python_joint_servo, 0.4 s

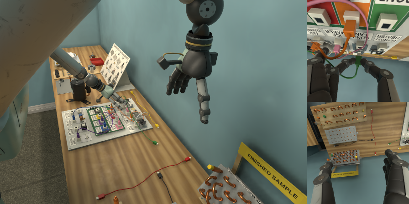R joints 141 20 -127 94 -72 46 65, 540 -147 522, 0 0 -100, 0 100 0, 126, tips 0 -75 145, 23 74 147, 0 74 147, -23 74 147. L joints 46 79 -100 77 9 4 5, 527 612 87, 71 -3 -70, -1 100 -6, 9, tips 0 15 143, 23 -78 145, 0 -12 146, -23 -77 145. Torso joints 926. Base. Camera 262 -539 807, 34 78 -53, 92 -38 5
right.servo_j([2.459, 0.350, -2.222, 1.635, -1.253, 0.797, 1.137])
right.gripper.move(0.126)
right.move_thumb(0.000, -0.075, 0.145)
right.move_index(0.023, 0.074, 0.147)
right.move_middle(0.000, 0.074, 0.147)
right.move_ring(-0.023, 0.074, 0.147)
left.servo_j([0.810, 1.381, -1.747, 1.340, 0.156, 0.069, 0.087])
left.gripper.move(0.009)
left.move_thumb(0.000, 0.015, 0.143)
left.move_index(0.023, -0.078, 0.145)
left.move_middle(0.000, -0.012, 0.146)
left.move_ring(-0.023, -0.077, 0.145)
torso.move(0.926)
base.move(0.000, 0.000, 0.000)

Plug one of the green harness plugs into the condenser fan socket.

right.servo_j([2.458, 0.349, -2.223, 1.633, -1.253, 0.798, 1.136])
left.servo_j([0.863, 1.351, -1.727, 1.296, 0.026, 0.091, 0.086])
left.gripper.move(0.000)
left.move_thumb(0.000, -0.004, 0.135)
left.move_middle(0.000, 0.020, 0.127)
